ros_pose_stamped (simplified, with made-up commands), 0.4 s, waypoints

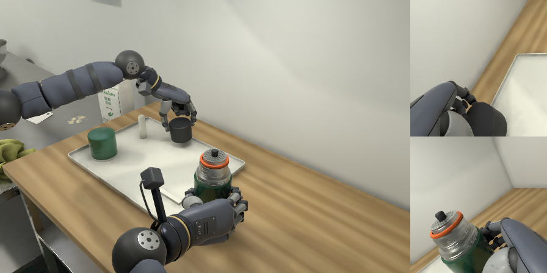R 510 19 104, 55 74 -39, 81 -58 5, 65, tips 21 9 125, 23 89 125, 5 88 125, -12 84 122, -28 84 109. L 642 338 72, 9 -1 -100, -94 33 -9, 36, tips 15 -12 124, 14 -83 125, 6 -44 67, -10 -40 60, -21 -40 54. Base. Camera 207 -353 533, 52 68 -52, 80 -60 2
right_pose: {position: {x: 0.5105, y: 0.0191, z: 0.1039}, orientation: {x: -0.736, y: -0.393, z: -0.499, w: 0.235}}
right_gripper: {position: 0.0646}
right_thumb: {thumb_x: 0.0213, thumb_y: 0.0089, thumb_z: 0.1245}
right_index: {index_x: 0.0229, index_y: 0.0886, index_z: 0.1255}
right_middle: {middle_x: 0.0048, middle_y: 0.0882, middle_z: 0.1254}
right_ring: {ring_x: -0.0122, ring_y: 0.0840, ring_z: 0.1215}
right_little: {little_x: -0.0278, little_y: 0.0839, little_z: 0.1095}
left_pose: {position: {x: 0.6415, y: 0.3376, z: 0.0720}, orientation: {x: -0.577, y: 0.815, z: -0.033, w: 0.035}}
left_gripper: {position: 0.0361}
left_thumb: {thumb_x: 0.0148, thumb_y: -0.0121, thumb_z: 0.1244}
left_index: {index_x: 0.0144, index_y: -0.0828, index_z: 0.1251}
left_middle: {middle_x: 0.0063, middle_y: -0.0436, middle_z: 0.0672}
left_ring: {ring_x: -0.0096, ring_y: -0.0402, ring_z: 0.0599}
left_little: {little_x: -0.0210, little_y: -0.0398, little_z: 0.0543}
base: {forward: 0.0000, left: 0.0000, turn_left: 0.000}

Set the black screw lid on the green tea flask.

right_pose: {position: {x: 0.5103, y: 0.0191, z: 0.0974}, orientation: {x: -0.740, y: -0.391, z: -0.493, w: 0.237}}
right_gripper: {position: 0.0497}
right_thumb: {thumb_x: 0.0204, thumb_y: 0.0609, thumb_z: 0.1075}
right_index: {index_x: 0.0212, index_y: 0.0585, index_z: 0.1214}
right_middle: {middle_x: 0.0047, middle_y: 0.0702, middle_z: 0.1223}
right_ring: {ring_x: -0.0118, ring_y: 0.0768, ring_z: 0.1211}
right_little: {little_x: -0.0278, little_y: 0.0843, little_z: 0.1095}
left_pose: {position: {x: 0.6408, y: 0.3375, z: 0.1043}, orientation: {x: -0.580, y: 0.782, z: -0.163, w: 0.158}}
left_gripper: {position: 0.0216}
left_thumb: {thumb_x: 0.0160, thumb_y: -0.0383, thumb_z: 0.1200}
left_index: {index_x: 0.0170, index_y: -0.0569, index_z: 0.1211}
left_middle: {middle_x: 0.0063, middle_y: -0.0447, middle_z: 0.0627}
left_ring: {ring_x: -0.0100, ring_y: -0.0415, ring_z: 0.0567}
left_little: {little_x: -0.0212, little_y: -0.0410, little_z: 0.0512}
